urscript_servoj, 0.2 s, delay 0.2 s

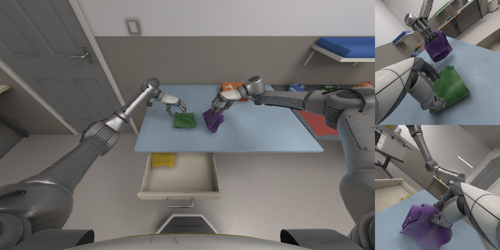R joints 72 55 -95 67 -10 66 69, 651 -160 914, -8 43 -90, -16 88 44, 6, tips 16 34 135, 26 55 136, 7 57 137, -12 55 133. L joints 53 25 -31 68 87 -77 -58, 721 64 830, 0 -20 -98, 0 98 -20, 57, tips 13 -15 134, 25 -88 135, 6 -87 135, -11 -88 131. Torso joints 686. Base. Head 0 48. Camera 136 -1 1383, 67 0 -75, 0 -100 0
servoj([1.2522, 0.9548, -1.6552, 1.1665, -0.1663, 1.1481, 1.2016]) # right
rq_move(240) # right
set_thumb([0.016, 0.034, 0.135]) # right
set_index([0.026, 0.055, 0.136]) # right
set_middle([0.007, 0.057, 0.137]) # right
set_ring([-0.012, 0.055, 0.133]) # right
servoj([0.9281, 0.4278, -0.5348, 1.1903, 1.5238, -1.3358, -1.0041]) # left
rq_move(115) # left
set_thumb([0.013, -0.015, 0.134]) # left
set_index([0.025, -0.088, 0.135]) # left
set_middle([0.006, -0.087, 0.135]) # left
set_ring([-0.011, -0.088, 0.131]) # left
set_torso([0.686])
set_base([0.000, 0.000, 0.0000])
set_head([-0.0012, 0.8371])

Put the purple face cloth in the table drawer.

servoj([1.2473, 0.9838, -1.6458, 1.2437, -0.1763, 1.0943, 1.2176]) # right
rq_move(255) # right
set_thumb([0.019, 0.060, 0.126]) # right
set_index([0.022, 0.041, 0.130]) # right
set_middle([0.006, 0.048, 0.132]) # right
set_ring([-0.012, 0.052, 0.131]) # right
servoj([0.9275, 0.4283, -0.5348, 1.1922, 1.5236, -1.3357, -1.0031]) # left
set_thumb([0.012, -0.015, 0.134]) # left
set_base([0.000, 0.000, -0.0002])
